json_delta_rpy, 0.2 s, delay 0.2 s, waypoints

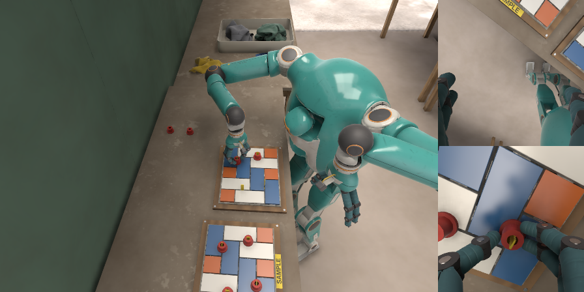R 371 -99 49, -2 2 -100, 100 -9 -2, 24, tips 0 -21 146, 12 19 147, -12 20 146. L 322 346 284, 0 0 -100, 0 -100 0, 126, tips 0 75 145, 12 -74 147, -12 -74 147. Base. Camera 782 627 995, -29 -63 -72, -89 46 -5

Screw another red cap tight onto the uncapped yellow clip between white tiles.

{"right": {"position": {"x": 9.2, "y": -28.3, "z": 39.5}, "rotation": {"roll": -0.4, "pitch": 0.2, "yaw": 5.8}, "grip": 0.29, "thumb": {"thumb_x": 0.0, "thumb_y": -5.8, "thumb_z": 0.0}, "index": {"index_x": 0.0, "index_y": 8.3, "index_z": -0.1}, "middle": {"middle_x": 0.0, "middle_y": 6.2, "middle_z": 0.0}}, "left": {"position": {"x": -0.2, "y": -0.4, "z": 0.9}}, "base": {"forward": 0.0, "left": 0.2, "turn_left": 0.0}}
